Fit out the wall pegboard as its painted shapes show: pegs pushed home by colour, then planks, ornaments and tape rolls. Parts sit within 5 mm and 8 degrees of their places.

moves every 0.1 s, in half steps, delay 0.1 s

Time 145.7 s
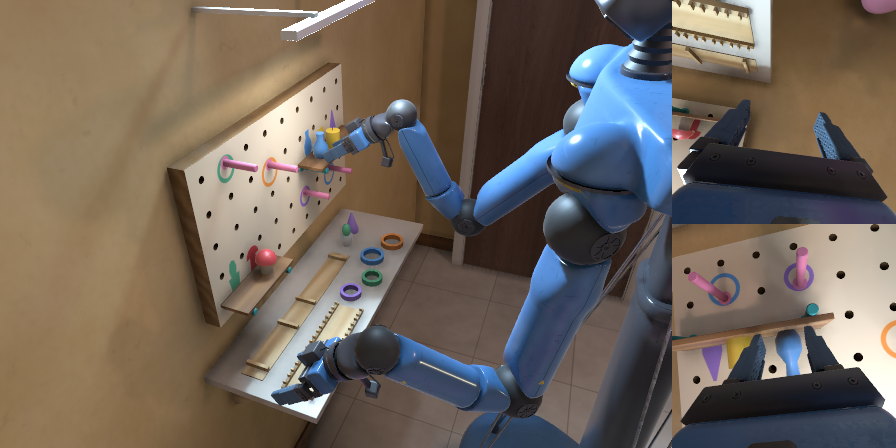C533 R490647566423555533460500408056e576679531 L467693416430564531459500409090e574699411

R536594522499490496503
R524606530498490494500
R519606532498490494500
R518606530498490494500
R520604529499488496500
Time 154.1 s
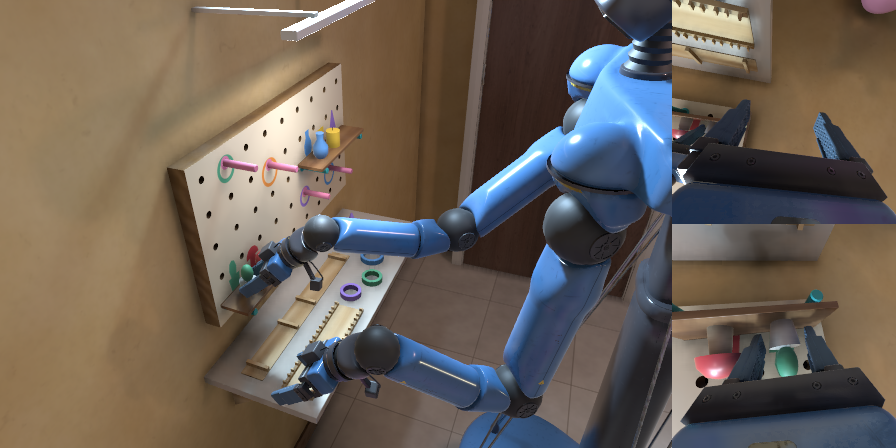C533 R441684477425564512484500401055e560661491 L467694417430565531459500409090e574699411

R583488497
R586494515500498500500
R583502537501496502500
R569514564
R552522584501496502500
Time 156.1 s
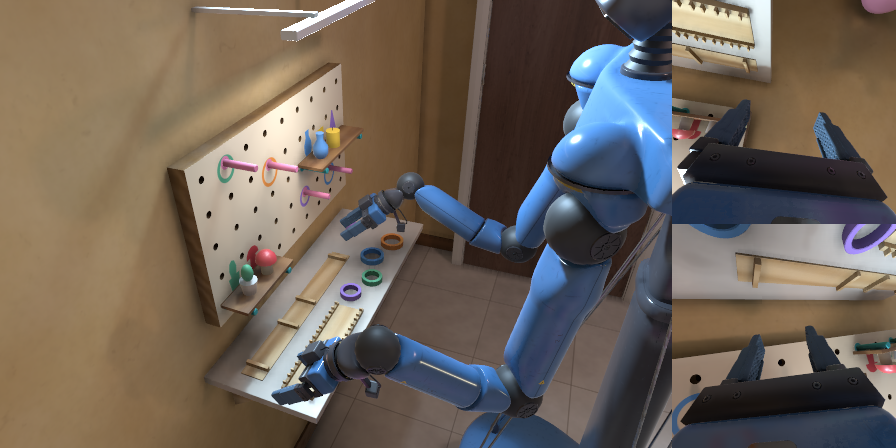C533 R495704560419558498502500400058e608696524 L467693417430564531459500409090e574699411

R535526596501496502500
R537526595499494503500
R537526595499494503500
R535526596501496502500
R533528592501496502500
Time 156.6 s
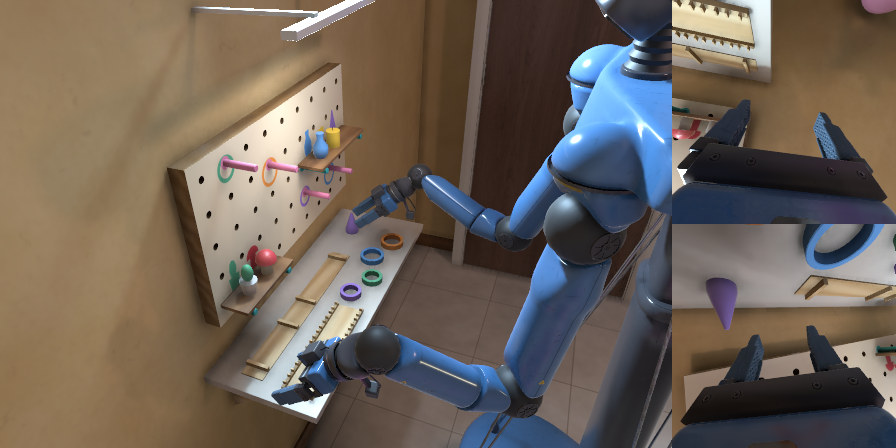C533 R504712587417556494507499400061e608695534 L467693417430564531459500409090e574699411

R529534583501496502500
R521538573501496502500
R509538549
R500532525
R498520507
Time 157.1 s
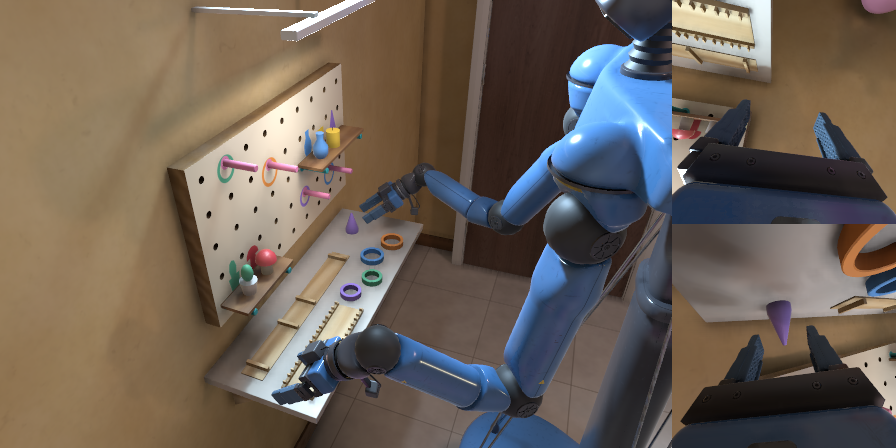C533 R510722606417554491511499401061e606690546 L467693417430564531459500409090e574699411

hold
hold
R500498500
R498502501
R485512499
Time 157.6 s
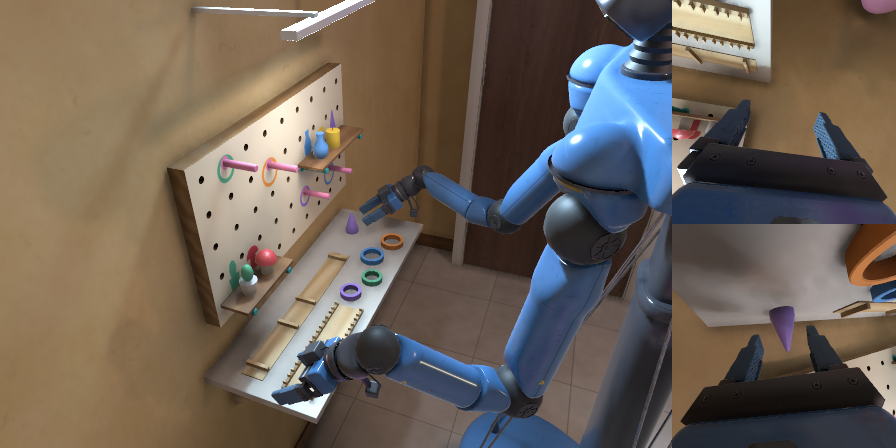C533 R510723606417555491510500401061e606689547 L467693416430564531459500409090e574699411

R472522496
R463530495
R463532495
R468526498
R474520498
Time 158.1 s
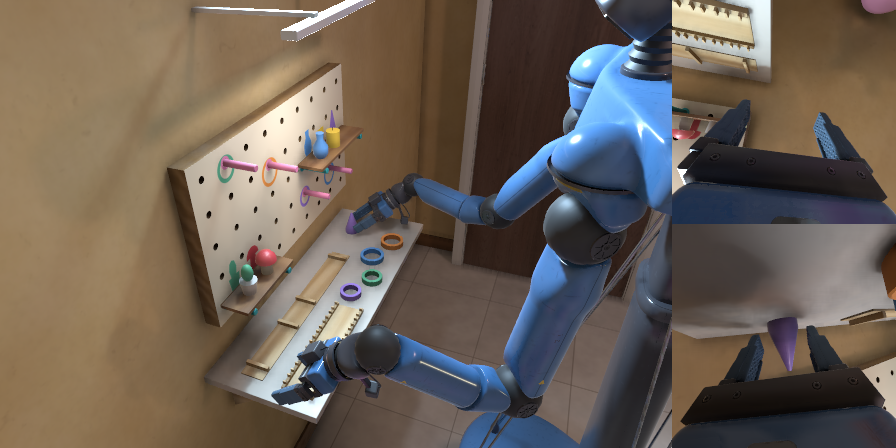C533 R501730605417555491510499401061e601686549 L467693417430564531459500409090e574699411

R487512498
hold
hold
R500498500500500500476
hold
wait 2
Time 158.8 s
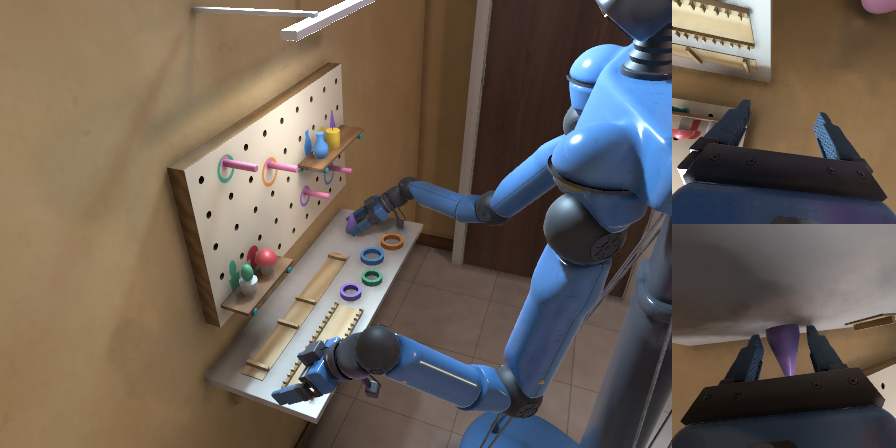C533 R499732605417555491510500401061e598685550 L467693417430564531459500409090e574699411

hold
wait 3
R500500500500500500494
hold
hold
R504472499
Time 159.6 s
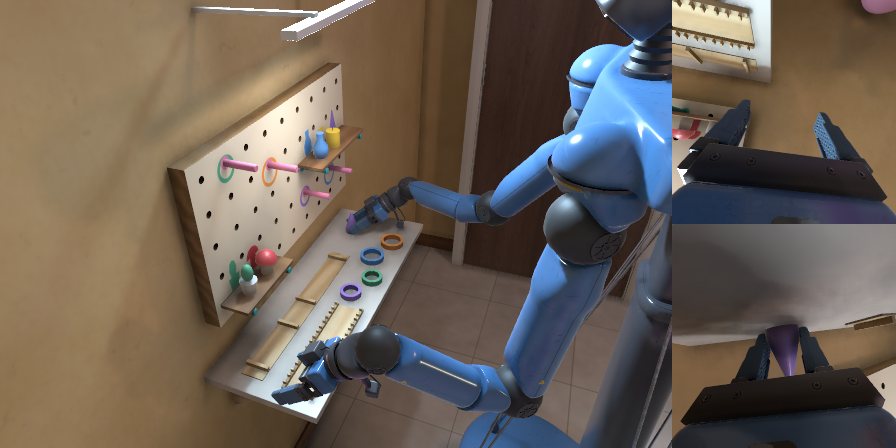C533 R499732605417555491510499401042e598685551 L467693417430564531459500409090e574699411

R505440496
R513418494
R522406489
R529398487
R532398483
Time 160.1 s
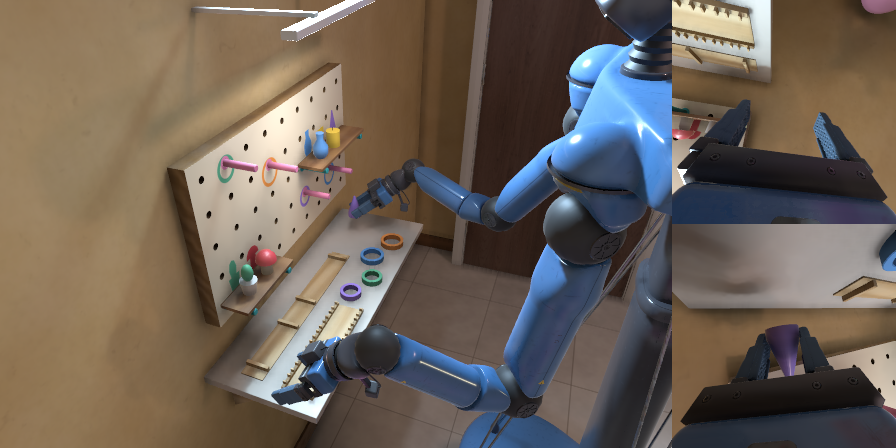C533 R502713603417555492510500400042e601687547 L467693417430564531459500409090e574699411

R532396483
R532396483
R531394484
R527392485
R523392486
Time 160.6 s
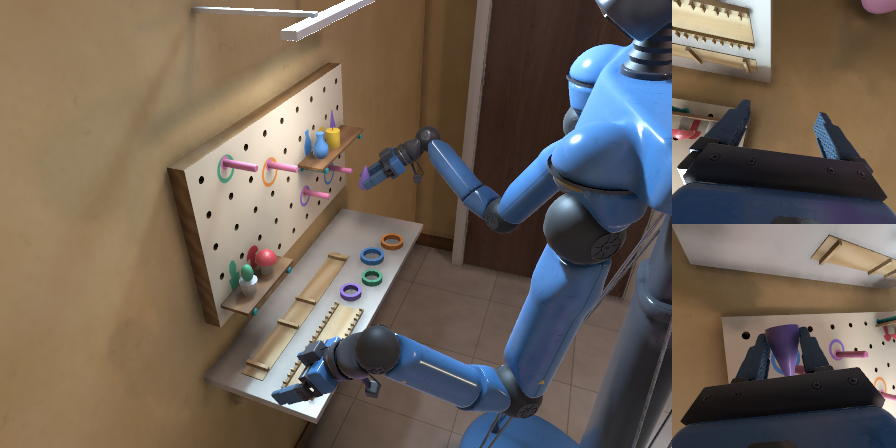C533 R511685599417555492510500400042e604689547 L467693417430564531459500409090e574699411

R516390491
R506388494
R497390499
R481394506
R462402512
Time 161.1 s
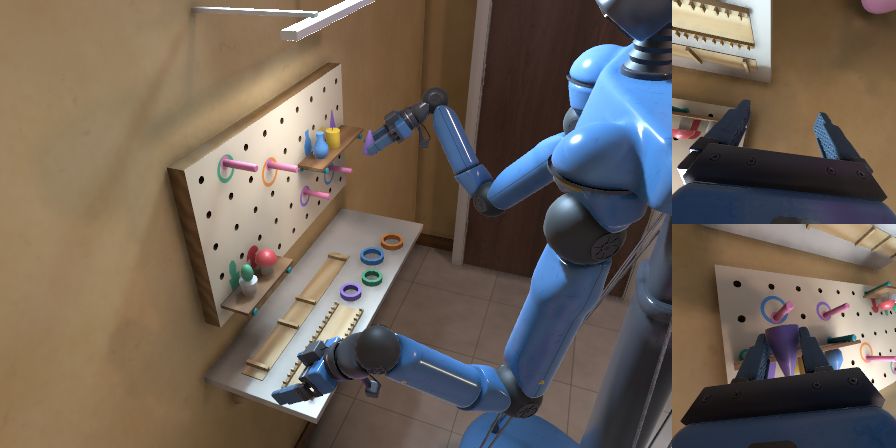C533 R513655597417555491510500400042e597681556 L467693417430564531459500409090e574699411

R443426520
R435454527
R443482524
R460502519
R480506509
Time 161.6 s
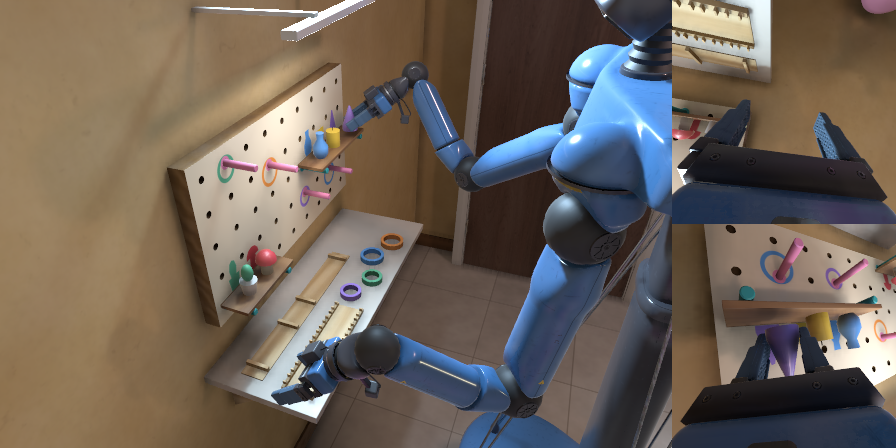C533 R498641603417555491510499401042e585666566 L467694417430565531459500409090e574699411

hold
hold
hold
hold
R495510504
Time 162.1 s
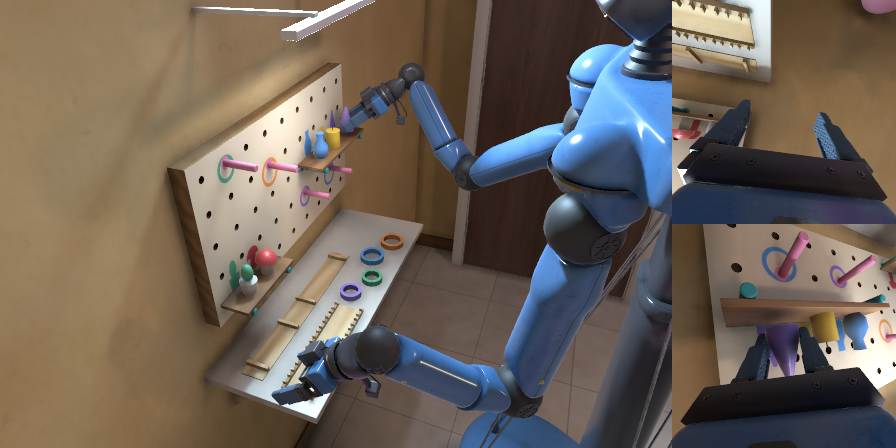C533 R497642603417555491510500401042e584665566 L467693417430564531459500409090e574699411

R492518507
R493518504
R496514501
hold
R500502500500500500515
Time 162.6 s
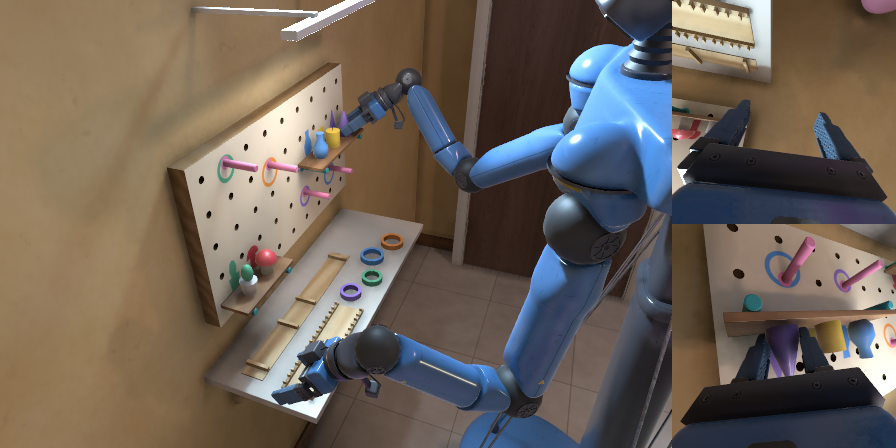C533 R495646605417555491510500401042e584666565 L467693417430564531459500409090e574699411

hold
hold
hold
hold
hold
